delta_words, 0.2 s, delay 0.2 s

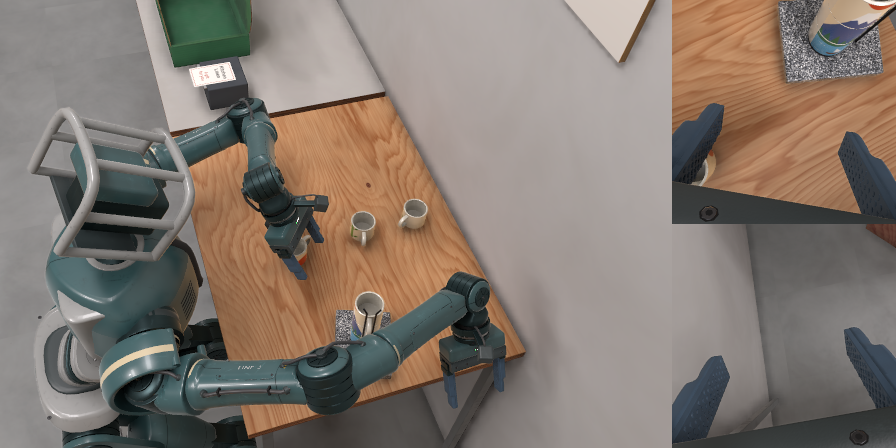R 324 1167 501, 19 83 -52, -94 -1 -35, 86. L 9 1133 770, 43 89 -15, -34 0 -94, 86. Base. Camera 1317, 4 80 60, 100 -6 0

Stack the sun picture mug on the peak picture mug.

R up 1 L left 32 down 13 away 33 ccw 18
